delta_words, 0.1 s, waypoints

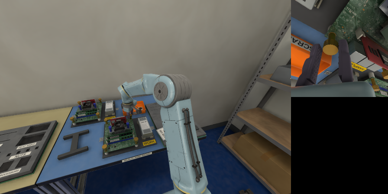R -109 480 529, 0 100 0, -43 0 -90, 29. Camera 527, 0 53 85, 100 0 0

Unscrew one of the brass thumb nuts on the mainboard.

R left 7 away 6 cw 39
